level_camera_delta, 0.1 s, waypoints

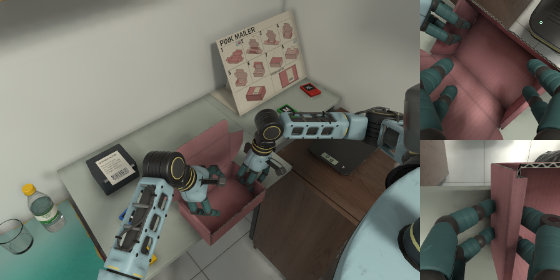R 122 758 545, -13 98 -12, -73 -18 -66, 3, tips 19 1 128, 19 20 130, -19 20 129, -19 0 128. L 0 659 436, 44 85 28, -13 37 -92, 82, tips 19 49 131, 19 -49 131, -19 -49 131, -19 49 131. Base. Camera 1639, -1 72 69, 100 1 0

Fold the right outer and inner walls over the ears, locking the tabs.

R500500500501501500497t499518488i500473488m500475488r500526480 L520497514504471465499t500500500i500501501m500500500r500500499 B500500500
